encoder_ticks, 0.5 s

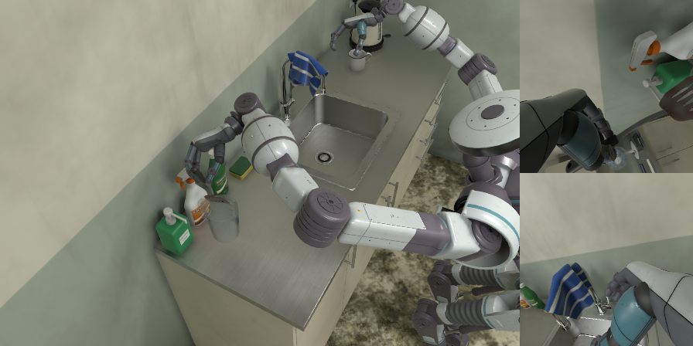R joints 101 68 -38 84 107 -73 31, 776 -448 316, 1 73 -68, 100 -2 0, 81, tips 21 7 153, 30 108 154, 6 108 154. L joints 154 39 -114 83 -136 108 -160, 831 460 382, -30 86 -41, -94 -34 -1, 14, tips 21 -36 154, 29 -70 155, 6 -72 154. Torso joints 377. Camera 119 1133 1397, 41 -55 -73, -85 -52 -8
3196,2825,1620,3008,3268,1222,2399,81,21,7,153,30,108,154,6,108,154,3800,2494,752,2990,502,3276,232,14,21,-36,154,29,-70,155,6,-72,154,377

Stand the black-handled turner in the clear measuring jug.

3196,2824,1620,3008,3268,1222,2399,81,21,6,153,30,108,154,6,108,154,3763,2516,746,3032,494,3272,294,0,26,-65,145,29,-52,148,7,-64,151,377
